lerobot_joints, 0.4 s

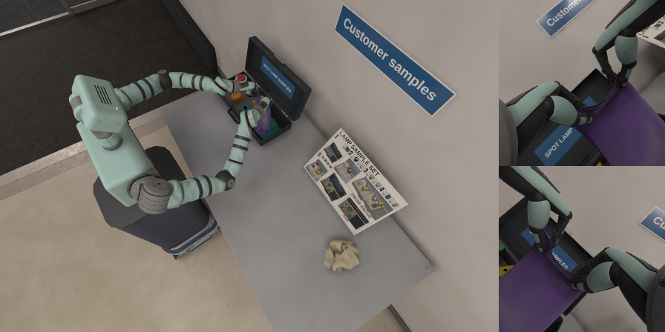R joints 56 15 -20 77 30 -57 39, 694 -43 244, 50 24 -83, 81 22 55, 0, tips 12 31 106, 17 43 106, 2 43 106. L joints 71 34 -57 77 33 -46 72, 695 40 245, 50 -24 -83, -81 22 -55, 0, tips 13 -31 106, 17 -42 105, 5 -43 107. Torso joints 294. Base. Camera 176 -659 1207, 24 37 -90, 82 -57 -2
{"right_j1.pos": 55.8, "right_j2.pos": 14.8, "right_j3.pos": -20.4, "right_j4.pos": 76.6, "right_j5.pos": 30.1, "right_j6.pos": -56.7, "right_j7.pos": 39.0, "right_grip.pos": 0, "right_thumb_x.pos": 12.2, "right_thumb_y.pos": 31.2, "right_thumb_z.pos": 105.6, "right_index_x.pos": 17.2, "right_index_y.pos": 43.3, "right_index_z.pos": 105.8, "right_middle_x.pos": 2.2, "right_middle_y.pos": 43.4, "right_middle_z.pos": 105.8, "left_j1.pos": 71.1, "left_j2.pos": 34.5, "left_j3.pos": -56.6, "left_j4.pos": 77.0, "left_j5.pos": 33.3, "left_j6.pos": -46.2, "left_j7.pos": 72.2, "left_grip.pos": 0, "left_thumb_x.pos": 12.6, "left_thumb_y.pos": -31.2, "left_thumb_z.pos": 105.6, "left_index_x.pos": 17.0, "left_index_y.pos": -41.5, "left_index_z.pos": 105.2, "left_middle_x.pos": 4.8, "left_middle_y.pos": -42.6, "left_middle_z.pos": 106.6, "t1.pos": 293.6, "forward.pos": 0.0, "left.pos": 0.0, "turn_left.pos": 0.0}

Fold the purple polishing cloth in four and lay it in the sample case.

{"right_j1.pos": 56.9, "right_j2.pos": 14.2, "right_j3.pos": -21.7, "right_j4.pos": 69.3, "right_j5.pos": 26.3, "right_j6.pos": -46.9, "right_j7.pos": 36.1, "right_grip.pos": 1, "right_thumb_x.pos": 14.8, "right_thumb_y.pos": 53.3, "right_thumb_z.pos": 96.8, "right_index_x.pos": 16.3, "right_index_y.pos": 30.3, "right_index_z.pos": 100.5, "right_middle_x.pos": 3.4, "right_middle_y.pos": 36.8, "right_middle_z.pos": 102.4, "left_j1.pos": 70.3, "left_j2.pos": 31.1, "left_j3.pos": -56.6, "left_j4.pos": 69.5, "left_j5.pos": 26.7, "left_j6.pos": -39.0, "left_j7.pos": 70.8, "left_grip.pos": 0, "left_thumb_x.pos": 14.8, "left_thumb_y.pos": -52.7, "left_thumb_z.pos": 97.6, "left_index_x.pos": 16.2, "left_index_y.pos": -28.3, "left_index_z.pos": 99.6, "left_middle_x.pos": 3.9, "left_middle_y.pos": -35.3, "left_middle_z.pos": 102.7, "t1.pos": 293.6, "forward.pos": 0.0, "left.pos": 0.0, "turn_left.pos": 0.0}
